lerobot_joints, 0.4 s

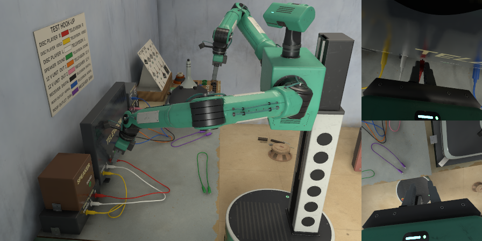R joints 139 52 -113 139 -66 79 -100, 372 -197 270, 15 0 -99, 0 -100 0, 30. L joints 101 40 -120 82 80 -48 50, 771 299 72, 47 0 -88, 0 -100 0, 11. Torso joints 532. Base. Camera 358 1402 809, 11 -89 -44, -99 -11 -2
{"right_j1.pos": 139.3, "right_j2.pos": 51.6, "right_j3.pos": -113.4, "right_j4.pos": 138.6, "right_j5.pos": -66.2, "right_j6.pos": 78.9, "right_j7.pos": -100.3, "right_grip.pos": 27, "left_j1.pos": 101.3, "left_j2.pos": 39.8, "left_j3.pos": -120.2, "left_j4.pos": 81.8, "left_j5.pos": 79.7, "left_j6.pos": -48.4, "left_j7.pos": 49.7, "left_grip.pos": 10, "t1.pos": 532.4, "forward.pos": 0.0, "left.pos": 0.0, "turn_left.pos": 0.0}

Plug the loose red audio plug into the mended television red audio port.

{"right_j1.pos": 139.1, "right_j2.pos": 51.6, "right_j3.pos": -113.5, "right_j4.pos": 138.3, "right_j5.pos": -66.3, "right_j6.pos": 78.9, "right_j7.pos": -100.5, "right_grip.pos": 27, "left_j1.pos": 100.6, "left_j2.pos": 39.0, "left_j3.pos": -119.8, "left_j4.pos": 79.9, "left_j5.pos": 79.5, "left_j6.pos": -47.4, "left_j7.pos": 49.2, "left_grip.pos": 0, "t1.pos": 532.4, "forward.pos": 0.2, "left.pos": 0.0, "turn_left.pos": 0.0}
